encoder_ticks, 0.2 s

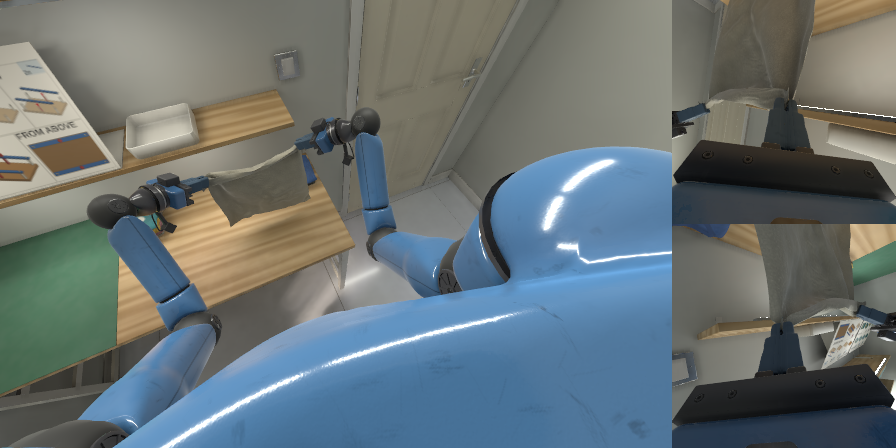R joints 11 25 108 48 -91 -39, 644 -155 375, 57 65 -50, -75 66 0, 2. L joints 11 22 106 48 -88 -43, 645 154 343, 57 -65 -50, 75 66 0, 3. Torso joints 767. Base. Camera 90 -27 856, 45 -20 -87, -41 -91 0
2172,2333,3275,2597,1011,1599,2,2170,2302,3250,2595,1049,1561,3,767,0,0,2048

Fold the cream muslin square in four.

2185,2294,3338,2610,985,1608,0,2179,2258,3314,2607,1028,1572,5,767,0,0,2048
